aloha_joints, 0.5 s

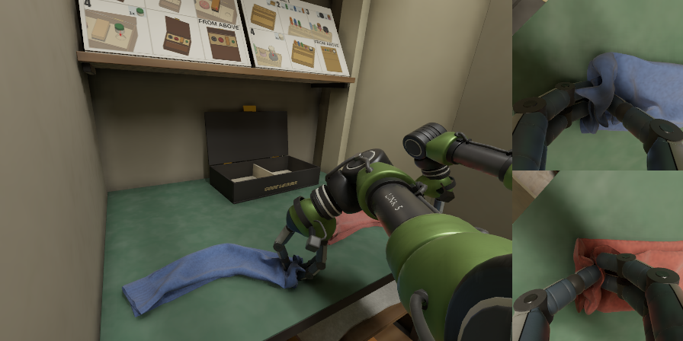R joints 13 -10 105 -28 -106 -71, 373 -315 20, 10 14 -99, 60 78 17, 0, tips 0 -6 141, 12 8 144, -12 7 144. L joints -40 -13 104 -50 -87 -93, 381 110 19, 12 12 -98, 68 71 17, 9, tips 0 13 146, 12 -12 147, -12 -14 146. Torso joints 694. Base. Camera 77 388 355, 82 -48 -31, -49 -87 4
[-0.697, -0.235, 1.812, -0.871, -1.515, -1.619, 0.07, 0.000, 0.013, 0.146, 0.012, -0.012, 0.147, -0.012, -0.014, 0.146, 0.219, -0.168, 1.825, -0.496, -1.859, -1.234, 0.00, 0.000, -0.006, 0.141, 0.012, 0.008, 0.144, -0.012, 0.007, 0.144, 0.694, 0.000, 0.000, 0.000]

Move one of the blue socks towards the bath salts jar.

[-0.696, -0.234, 1.807, -0.872, -1.514, -1.617, 0.06, 0.000, 0.016, 0.146, 0.012, -0.002, 0.146, -0.012, -0.016, 0.147, 0.219, -0.167, 1.825, -0.496, -1.858, -1.234, 0.00, 0.000, 0.012, 0.131, 0.012, -0.009, 0.137, -0.012, -0.008, 0.137, 0.694, 0.000, 0.000, 0.000]
